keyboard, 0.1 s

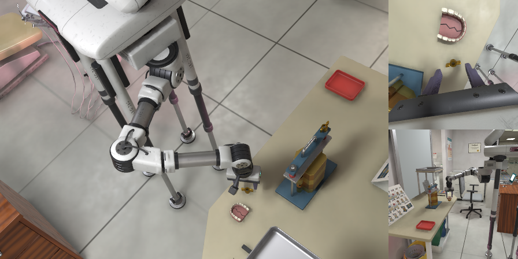R -74 1438 655, 0 100 0, -98 0 21, 56. Base. Camera 2298, -15 84 53, 98 18 0

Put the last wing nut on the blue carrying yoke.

> f4 q1
